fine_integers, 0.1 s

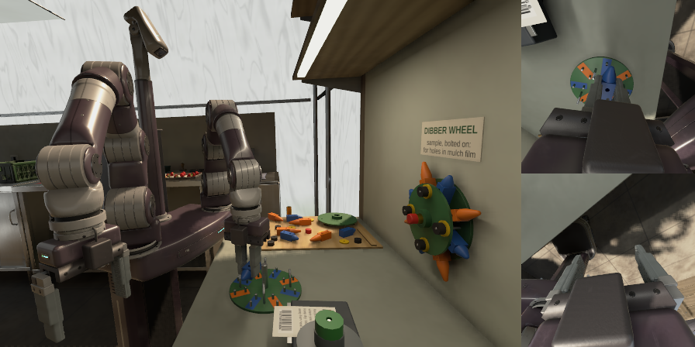R 230 -403 146, 1 0 -100, 0 -100 0, 94. L 362 -129 97, -1 1 -100, -100 0 1, 24. Base. Camera 637 -619 403, -43 89 -15, 90 43 -4
22980,-40283,14646,31371,17,103,9400,36181,-12937,9688,22178,-22239,-263,2352,0,0,0

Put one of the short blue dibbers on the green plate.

22956,-40220,14678,31373,19,111,9400,36354,-13509,9005,22133,-22234,-135,13,-2,-1,0
